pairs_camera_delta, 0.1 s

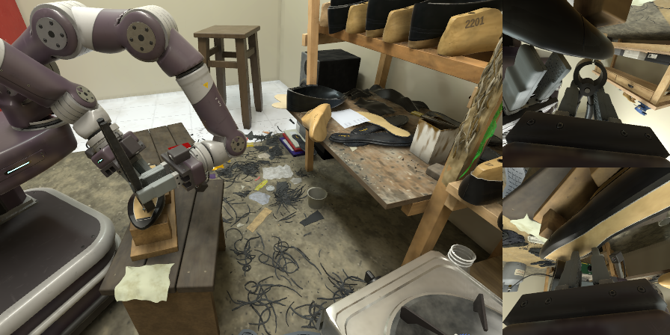R -225 44 626, 57 76 30, 26 -52 81, 21. L -218 45 553, -75 46 -47, 66 42 -63, 29. Camera 785, -3 -83 -56

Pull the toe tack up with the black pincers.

R: position x=+1 y=+8 z=+4 rotation rx=+0.9 ry=-0.4 rz=-0.3 grip=-1 | L: position x=-1 y=+0 z=+1 rotation rx=-1.9 ry=-0.1 rz=+1.9 grip=-28
